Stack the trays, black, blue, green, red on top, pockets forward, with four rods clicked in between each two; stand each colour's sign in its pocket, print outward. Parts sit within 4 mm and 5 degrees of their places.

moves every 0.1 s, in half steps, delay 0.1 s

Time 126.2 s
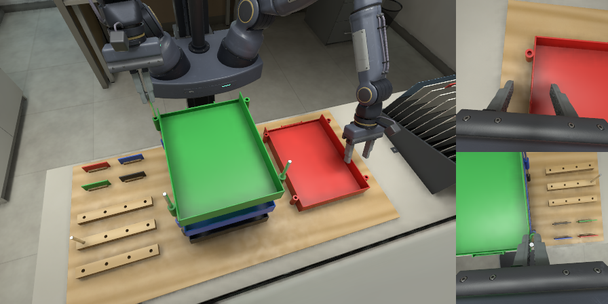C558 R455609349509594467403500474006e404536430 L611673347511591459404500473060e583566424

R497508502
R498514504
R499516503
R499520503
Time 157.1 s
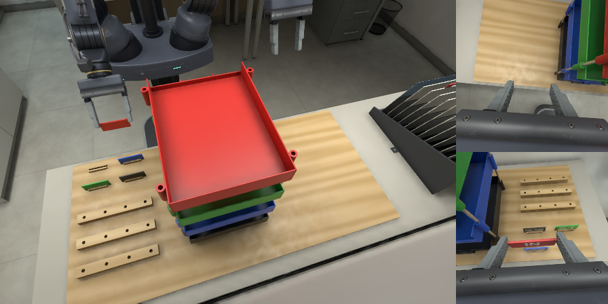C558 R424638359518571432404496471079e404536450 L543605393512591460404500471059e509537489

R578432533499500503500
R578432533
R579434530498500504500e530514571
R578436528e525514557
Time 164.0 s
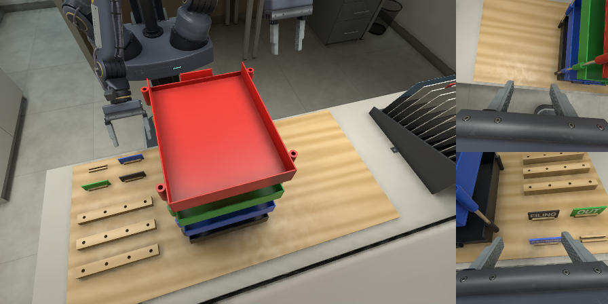C558 R424671357520571432404500472096e429559422 L543605393512591460404500471059e509537489

R477554479e511554447
R491534482e507536467
R498522487e507524481
R501510494e502512492
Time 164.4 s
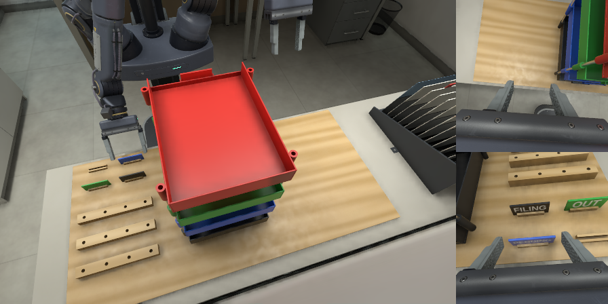C558 R420681352519571432404500473096e431568414 L543605393512591460404500471059e509537489

Re501504497
R498498501
hold
hold
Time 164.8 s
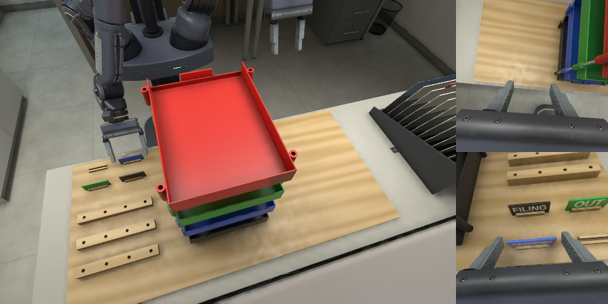C558 R420682352519571432404500473096e431569414 L543605393512591460404500471059e509537489

hold
R498498501500500500479
hold
hold
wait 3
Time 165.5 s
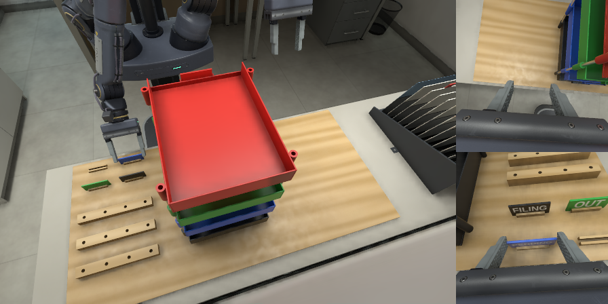C558 R420682352519571432404500473079e431569414 L543605393512591460404500471059e509537489

R498488501
R498470501
R509446506
R527428516
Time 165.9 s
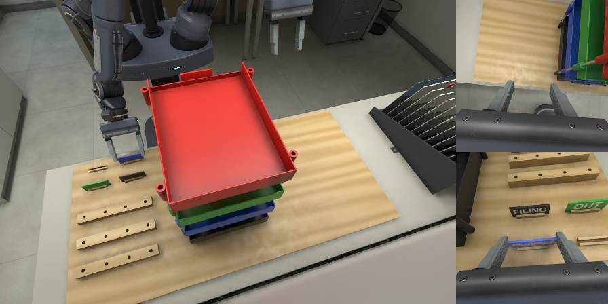C558 R420678352519571432404500473079e428563417 L543605393512591460404500471059e509537489

R548424526499500503500e503440589
R569428534e521454606
R584438538498500504500e532470612
R591446541498500504500e534486611
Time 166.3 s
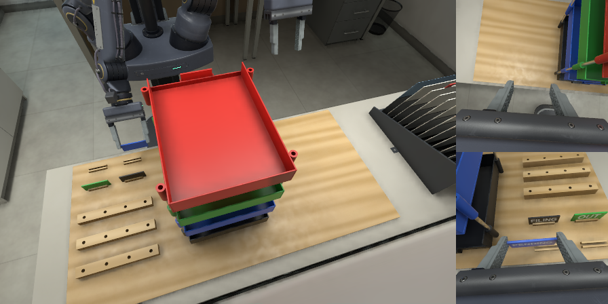C558 R430664356518571432404499473079e429554432 L543605393512591460404500471059e509537489

R593456540499500506500
R597460539
R598466537498500504500
R599468536498500504500
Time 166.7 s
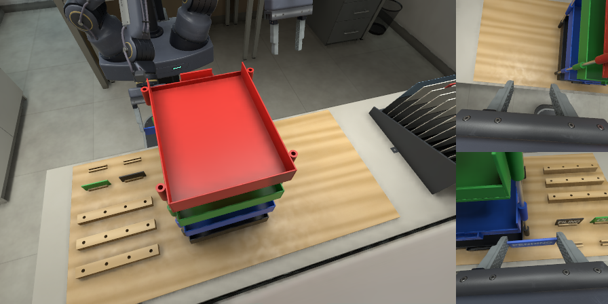C558 R450654365516571431404495473079e436552455 L543605393512591460404500471059e509537489

R602472532498498504500
R596478523
R582486509499500503500
R566492495
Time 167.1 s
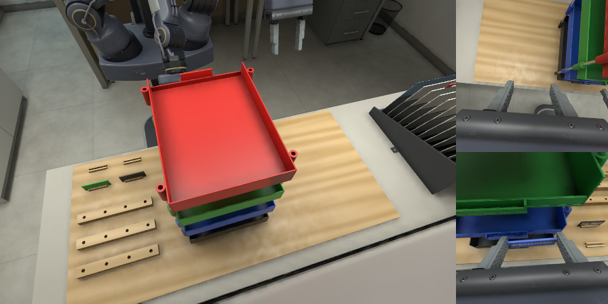C558 R471649371514570430404492473079e442558470 L543605393512591460404500471059e509537489

R545498485
R523504480
R506504484
hold
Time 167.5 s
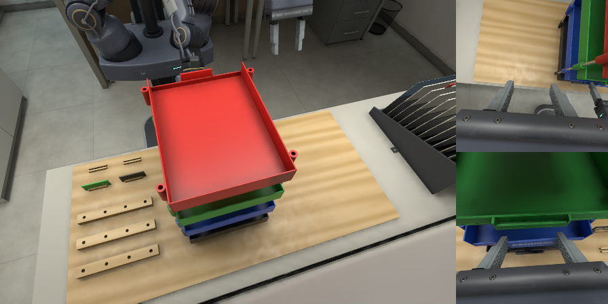C558 R482648369513571430404491473079e446563469 L543605393512591460404500471059e509537489

hold
hold
R498504501
R501512502
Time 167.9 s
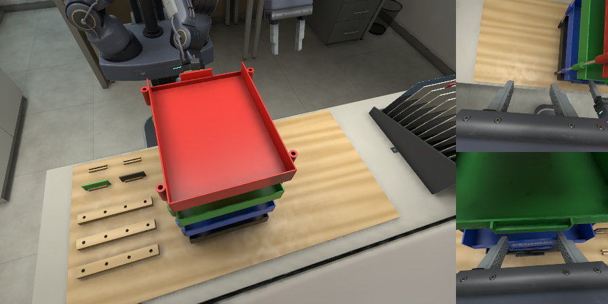C558 R482649368513570430404491473079e447564468 L543605393512591460404500471059e509537489

R501514502
R499510503
R501506502
R504502502502500499500
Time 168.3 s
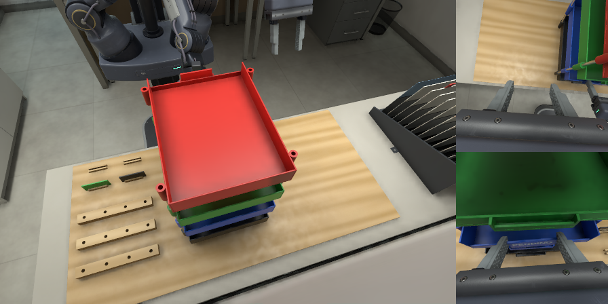C558 R483652368513570430404491473079e448566468 L543605393512591460404500471059e509537489

R501502502503500491500
R496502501504500483500
R495502496503500486500
R498500494
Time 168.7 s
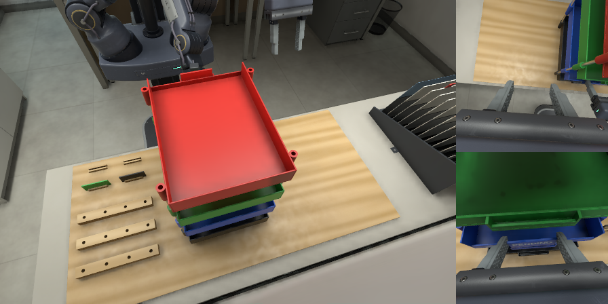C558 R483652368517571432404497473079e447564466 L543605393512591460404500471059e509537489

R498504497
R497508499
R496512501
R497510502
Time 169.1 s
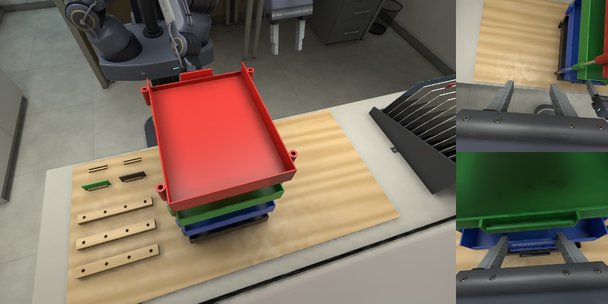C558 R483654367519571432404500473079e447563463 L543605393512591460404500471059e509537489

R497506502
hold
hold
R497498502500500500517
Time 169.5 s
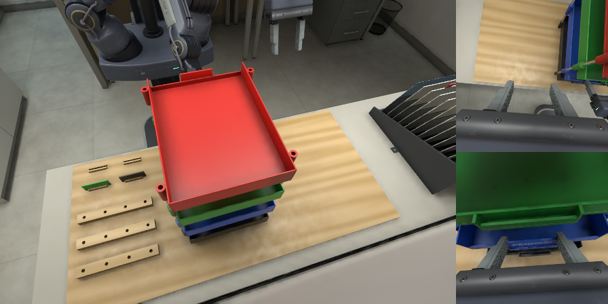C558 R483655367519571432404500473079e448564463 L543605393512591460404500471059e509537489

hold
hold
hold
hold
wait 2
